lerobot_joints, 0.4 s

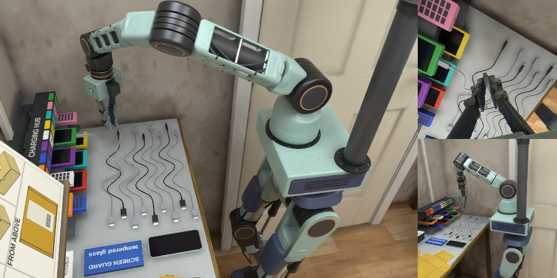R joints -8 58 -53 88 50 60 -13, 535 -238 130, 0 0 -100, -71 -71 0, 11. Torso joints 434. Base. Camera 415 746 929, -15 -73 -67, -98 17 3
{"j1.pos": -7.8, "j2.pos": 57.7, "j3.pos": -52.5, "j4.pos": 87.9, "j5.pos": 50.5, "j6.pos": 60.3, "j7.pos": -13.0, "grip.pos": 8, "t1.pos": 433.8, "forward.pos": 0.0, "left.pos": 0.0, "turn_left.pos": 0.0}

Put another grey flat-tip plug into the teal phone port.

{"j1.pos": -8.9, "j2.pos": 58.1, "j3.pos": -45.2, "j4.pos": 83.5, "j5.pos": 45.7, "j6.pos": 57.5, "j7.pos": -30.9, "grip.pos": 0, "t1.pos": 433.8, "forward.pos": 0.1, "left.pos": 0.0, "turn_left.pos": 0.0}
